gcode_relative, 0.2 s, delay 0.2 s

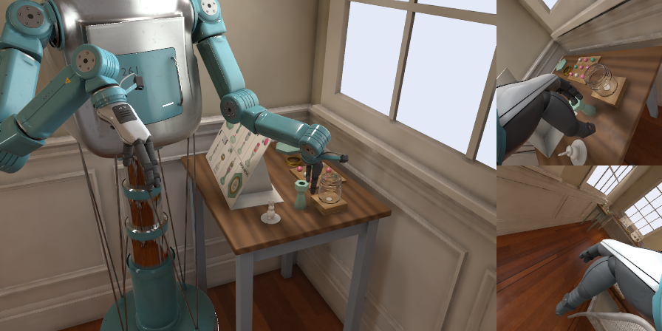R 433 -189 1171, 0 0 -100, 100 0 0, 96, tips 15 -12 123, 21 106 124, 4 106 125. L 393 390 917, 0 0 -100, 72 -70 0, 57, tips 15 -11 124, 21 -83 126, 4 -82 125. Base. Camera 1126 -486 1559, -68 57 -46, 64 77 1

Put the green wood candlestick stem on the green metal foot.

T2 G91 G1 X-28.7 Y10.5 Z-3.7 A0.0 B0.0 C-0.5 S54.5
T2 M100 (thumb) 0.0 -2.7 0.0
T2 M100 (index) 0.0 2.2 0.0
T2 M100 (middle) 0.0 2.2 0.0
